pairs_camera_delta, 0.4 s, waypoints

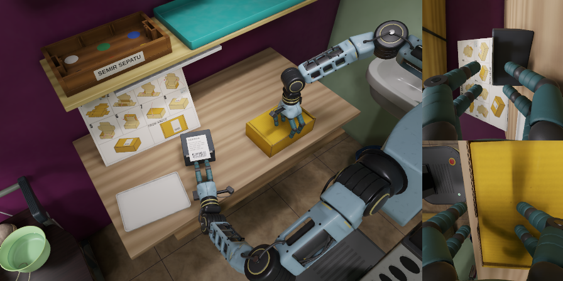R 293 -53 1220, 10 67 74, -56 -58 59, 64, tips 19 -41 131, 19 39 131, -19 41 131, -19 -41 131. L -32 99 1146, -18 -76 62, 6 62 78, 31, tips 19 23 131, 19 -24 131, -19 -23 131, -19 23 131. Base. Camera 1786, -5 -62 -78

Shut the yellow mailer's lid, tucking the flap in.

R: position x=+5 y=-21 z=-28 rotation rx=+2.0 ry=+13.5 rz=+15.0 grip=-24 thumb thumb_x=+0 thumb_y=+12 thumb_z=+0 index index_x=+0 index_y=-14 index_z=+0 middle middle_x=+0 middle_y=-10 middle_z=+0 ring ring_x=+0 ring_y=+12 ring_z=+0 | L: position x=-4 y=-18 z=+14 rotation rx=-0.1 ry=+0.0 rz=+0.0 grip=-13 thumb thumb_x=+0 thumb_y=-6 thumb_z=+0 index index_x=+0 index_y=+6 index_z=+0 middle middle_x=+0 middle_y=+5 middle_z=+0 ring ring_x=+0 ring_y=-6 ring_z=+0 | base forward=+0 left=+0 turn_left=+0.0
